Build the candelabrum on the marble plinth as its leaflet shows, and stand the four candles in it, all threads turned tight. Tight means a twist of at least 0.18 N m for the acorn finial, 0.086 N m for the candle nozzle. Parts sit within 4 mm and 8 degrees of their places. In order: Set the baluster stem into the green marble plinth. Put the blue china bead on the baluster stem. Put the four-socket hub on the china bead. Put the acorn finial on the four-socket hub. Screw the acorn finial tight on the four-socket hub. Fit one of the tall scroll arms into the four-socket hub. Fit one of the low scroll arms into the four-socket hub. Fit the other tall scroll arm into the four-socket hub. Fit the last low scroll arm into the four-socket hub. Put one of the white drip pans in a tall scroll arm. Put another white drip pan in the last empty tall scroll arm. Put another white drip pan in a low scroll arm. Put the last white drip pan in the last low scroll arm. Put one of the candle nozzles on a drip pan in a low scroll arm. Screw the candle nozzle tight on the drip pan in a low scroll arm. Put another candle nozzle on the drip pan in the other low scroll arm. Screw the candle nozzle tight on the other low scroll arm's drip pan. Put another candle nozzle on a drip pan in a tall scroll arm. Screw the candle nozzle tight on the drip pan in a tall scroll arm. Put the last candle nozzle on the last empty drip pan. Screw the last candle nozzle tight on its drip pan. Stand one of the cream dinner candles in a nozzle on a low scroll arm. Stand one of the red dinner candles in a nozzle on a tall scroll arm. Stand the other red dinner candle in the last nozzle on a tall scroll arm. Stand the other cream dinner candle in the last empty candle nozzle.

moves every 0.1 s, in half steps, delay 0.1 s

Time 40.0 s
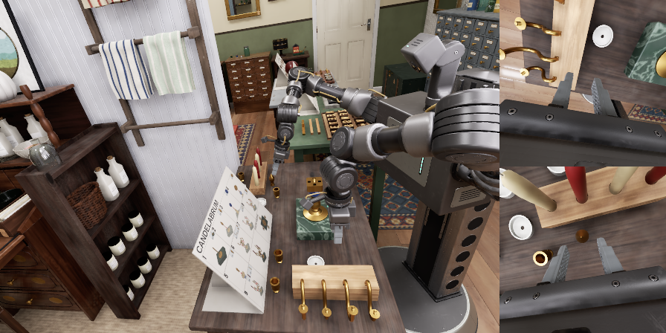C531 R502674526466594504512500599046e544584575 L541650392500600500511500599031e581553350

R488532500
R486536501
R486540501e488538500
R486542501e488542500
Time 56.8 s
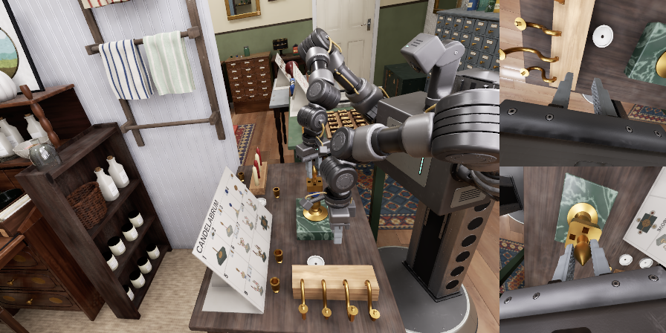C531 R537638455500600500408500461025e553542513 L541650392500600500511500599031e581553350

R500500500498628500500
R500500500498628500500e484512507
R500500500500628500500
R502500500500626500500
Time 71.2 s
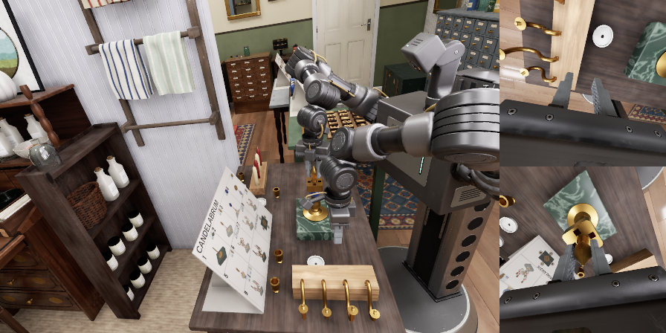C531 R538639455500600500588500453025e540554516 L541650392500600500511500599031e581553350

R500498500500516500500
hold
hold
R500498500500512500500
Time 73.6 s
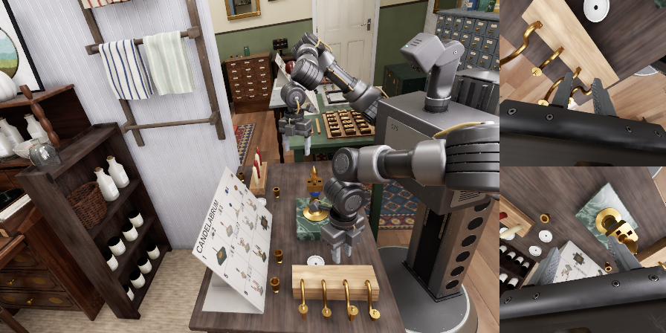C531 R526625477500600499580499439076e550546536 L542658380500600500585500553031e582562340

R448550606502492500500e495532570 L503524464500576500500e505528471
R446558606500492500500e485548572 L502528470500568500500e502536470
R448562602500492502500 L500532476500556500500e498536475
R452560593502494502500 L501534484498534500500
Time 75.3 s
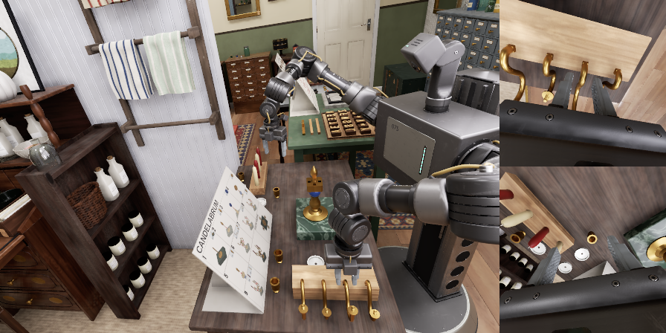C531 R506646517500600500586500449076e547561561 L543674371500600500599500489031e580575331

L500528500500500500469
L500516500
hold
hold
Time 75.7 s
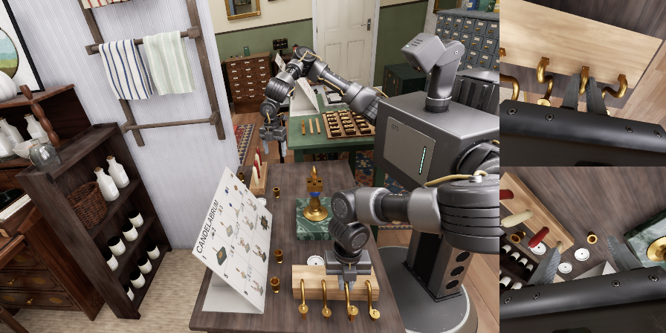C531 R506646517500600500586500449076e547561561 L543679371500600500599500489013e578579331

L500496500
L500482500
L500462500e512492492
L502444500e518484491
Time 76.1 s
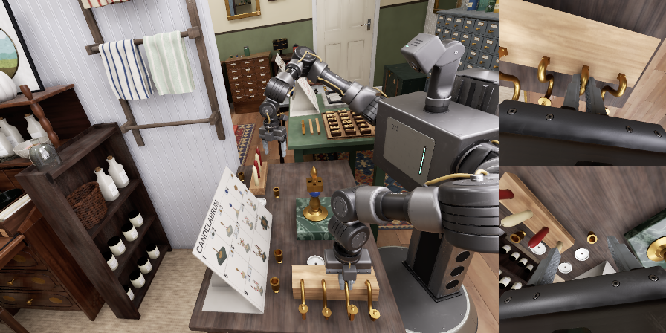C531 R506646516500600500586500448076e547561561 L542677371500600500599500489011e578579331

L506440501500496500500
L520438502500486500500
L535442507500472500500
L544448524498452500500e525454507
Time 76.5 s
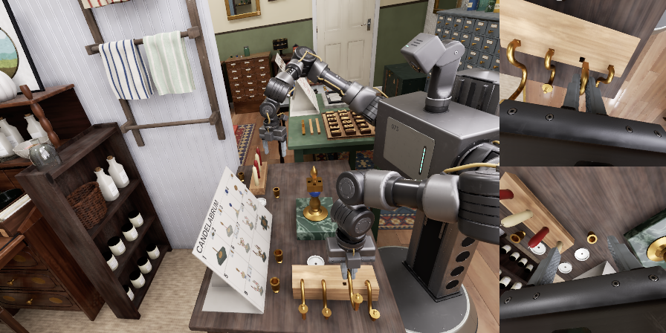C531 R506646516500600500586500448076e547561561 L544667371500600500600500493011e583574329

L546454547498434500500e510452524
R500500502 L533456573498422500500e490454543
L519456593500418500500e475458558
L510456601500418500500e468458573
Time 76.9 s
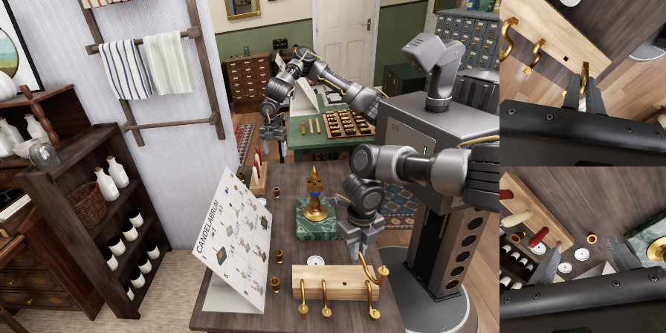C531 R506646517500600500586500448076e547561561 L553656382500600499591501541011e586565332

L507454605500416500500
L505456607498416502500
L500454610498416502500
L498456611500416502500
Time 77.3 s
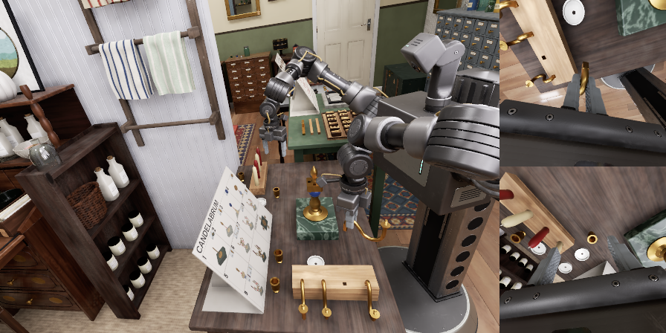C531 R506646517500600500586500448076e547561561 L554648400500600498561501580011e579557348

L498456611500416502500
L498456611500416502500e484472599
L498456611500416502500e489474602
L496458611500416502500e492480600
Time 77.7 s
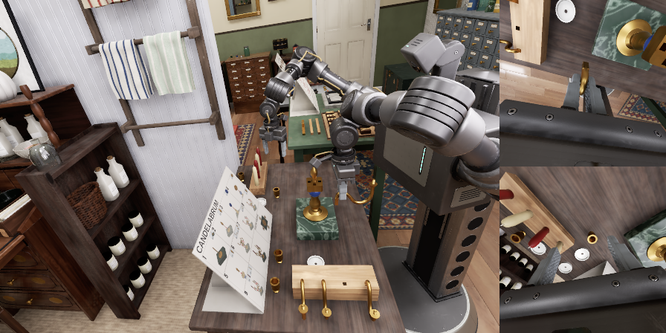C531 R506646517500600500586500449076e547561561 L553638425500600497500503600011e574552367

L494460609500416502500e492486600
L490460606499416504500
L489462604499416504500
L486468599499416504500
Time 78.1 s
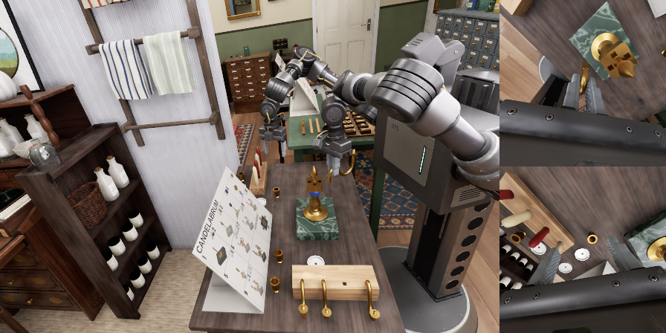C531 R506646517500600500586500448076e547561561 L551630447499600497445503583011e573548388

L483472592502418502500
L470486576502420502500
L458502553499424504500
L453524526499438504500
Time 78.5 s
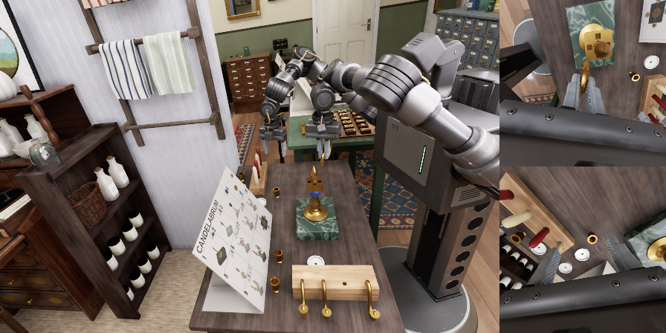C531 R506646517500600500586500448076e547561561 L547626464500600496409501541011e573550407

L456540508500456502500e480532521
L472544497502476500500e483522503
L487538495e492510499
L498522498e497502495
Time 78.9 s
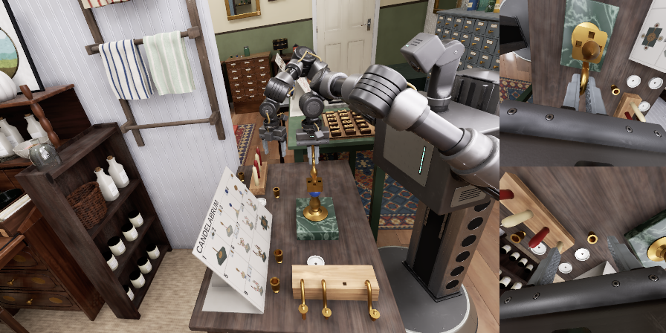C531 R506646517500600500586500448076e547561561 L539632466500600496401501515011e569555414

L502508500
hold
L500500498500500500500
L500498498
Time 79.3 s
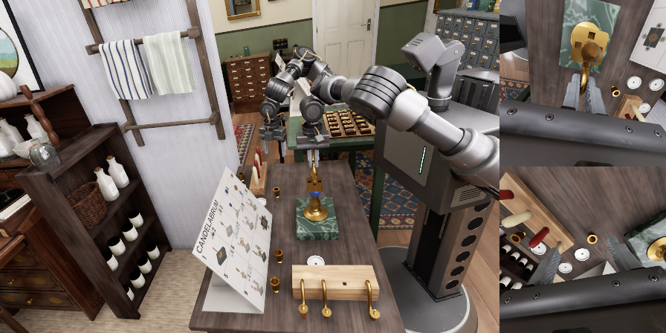C531 R506646517500600500586500448076e547561561 L539635466500600496401500515011e569556413

hold
hold
L502498500
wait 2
L500498498
L499500494500498500500e503494494
L498504489e503492492
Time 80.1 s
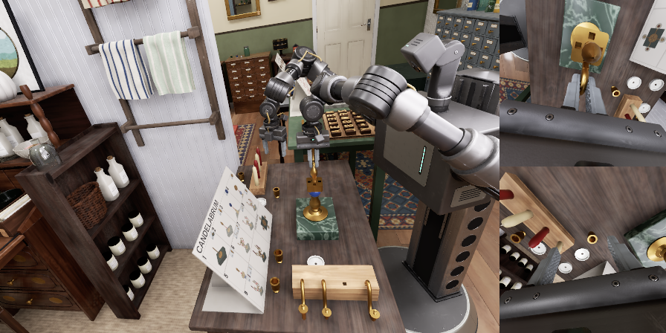C531 R506646517500600500586500448076e547561561 L539635466500600496401500515011e569556413

L498506489502498500500e504492491
L497506493
L498508498
L500510500
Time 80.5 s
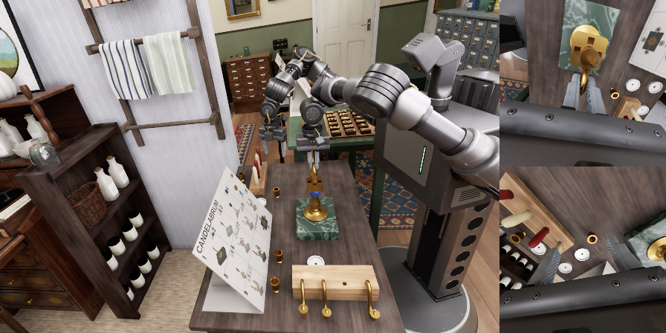C531 R506646517500600500586500448076e547561561 L539636464500600496401500513011e570554412

L502512500
L500510500502500500500
L500510500504500501500
L500510498506500499500
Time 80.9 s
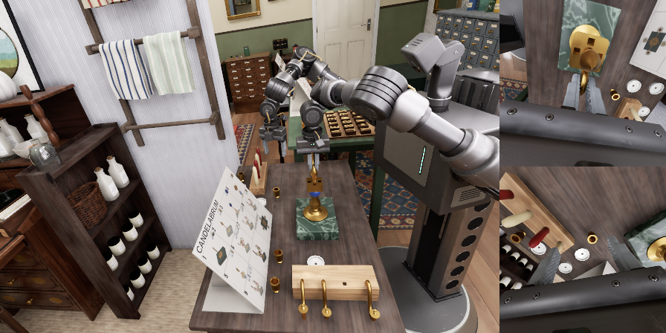C531 R506646517500600500586500448076e547561561 L539639464500600497401500513011e569556411

L500510498506500499500
L500510498506500499500
L500510500
L502510500502500498500
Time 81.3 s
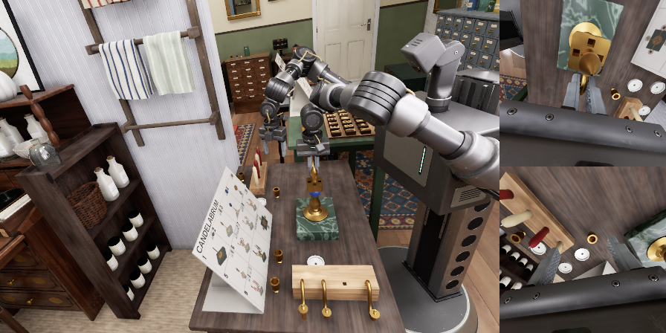C531 R506646517500600500586500449076e547561561 L539641464500600501401500513011e566558407

L500510500502500498500
L500508500
L500504500502500500500
hold
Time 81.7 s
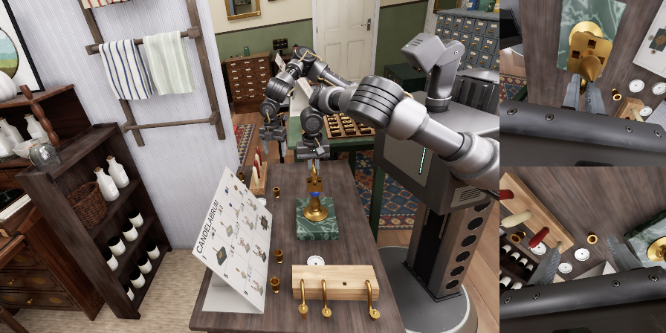C531 R506646517500600500586500448076e547561561 L539643464501600502401500513011e565559406

hold
L500502500500500500512
hold
hold
hold
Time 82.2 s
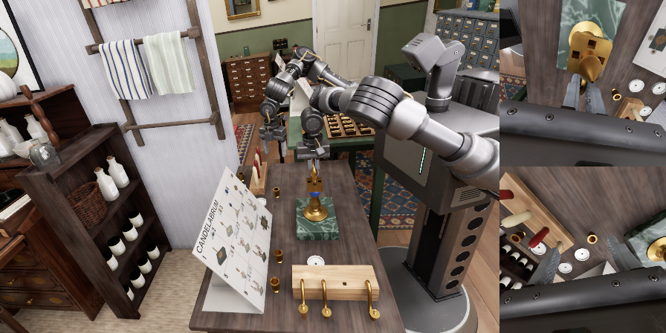C531 R506646517500600500586500448076e547561561 L539643464500600502401500513011e565559406

L500496498
L500478498
L500458498500500500508
L501432494500506500500
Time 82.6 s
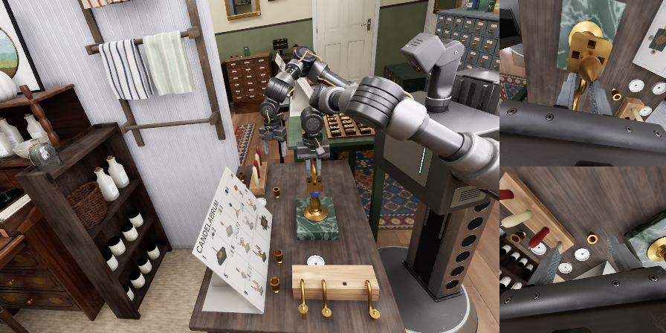C531 R506646517500600500586500448076e547561561 L539642463500600502401500513023e565559406

L505418485500516500500
L509412463500538500500
L513420441500560502500e553434455
L514438423500576502500e552440438
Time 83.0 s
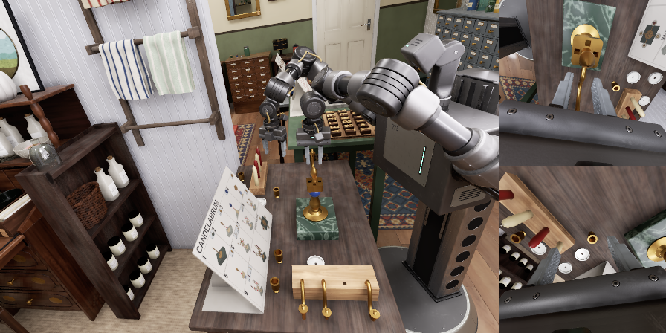C531 R506646517500600500586500448076e547561561 L539629461500600502402500520031e572550404

L515460417500582500500e545454433
L516488415500584500500
L516508413500584500500
L516524412498582502500
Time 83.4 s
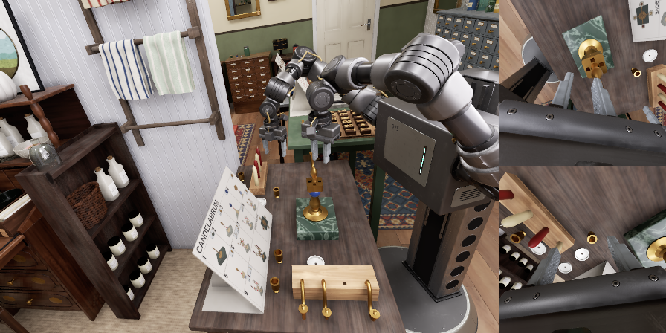C531 R506646517500600500586500449076e547561561 L542618444500600502431499572031e581540391

L518532412500582502500
L518540412500584502500
L518546412500584500500e517502432
L516552412498582500500
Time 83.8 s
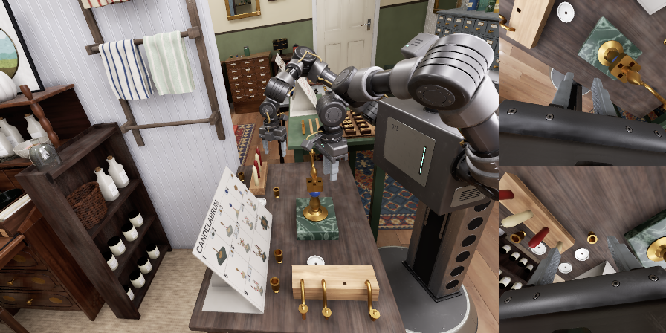C531 R506646517500600500586500448076e547561561 L546624427500600502481498598031e585539375

L519556410498584500500
L518558412500584500500
L519558410500584500500
L517560410500584502500e512524437
